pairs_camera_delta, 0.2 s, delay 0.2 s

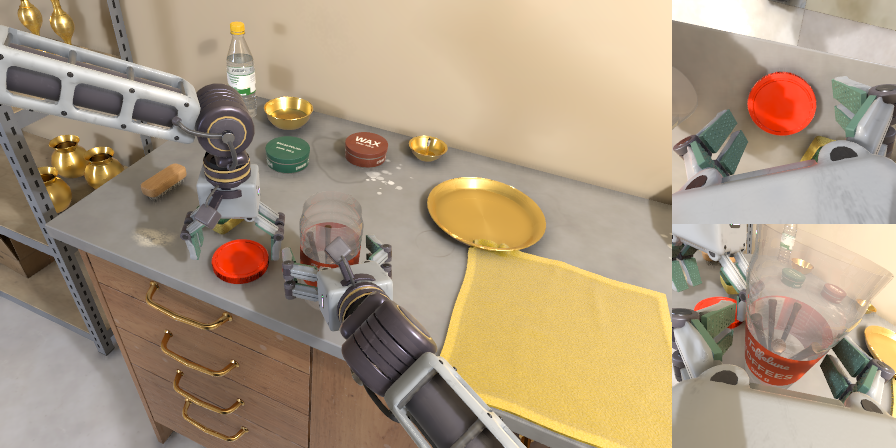R -9 48 694, -28 -34 90, 96 -15 24, 112. L -159 41 762, -5 76 65, -100 -1 -7, 112. Camera 1480, 5 -76 -65

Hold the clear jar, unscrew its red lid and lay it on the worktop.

R: position x=+18 y=+32 z=-50 | L: position x=-19 y=-51 z=-57
